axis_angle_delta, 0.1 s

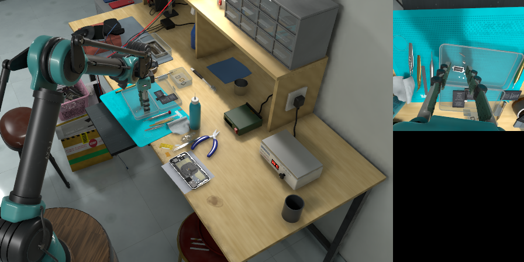R 263 690 24, 0 0 -100, -59 81 0, 39. Camera 764 -401 1107, -18 67 -72, 97 25 0

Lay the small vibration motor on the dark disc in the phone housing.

position: 0.1 0.0 -0.1; rotation: 0.31 -0.90 -0.31 0.1; gripper: 2.9
